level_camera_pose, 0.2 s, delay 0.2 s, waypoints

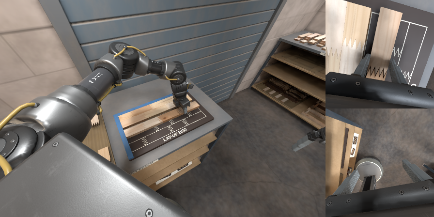R 509 416 162, 0 100 0, 88 0 -48, 110. L 124 601 528, 22 97 12, 47 0 -88, 47. Base. Head 29 49. Camera 647, 0 75 66, 100 0 0
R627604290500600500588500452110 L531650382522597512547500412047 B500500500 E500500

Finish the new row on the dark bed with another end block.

L528650381522597511547500412033
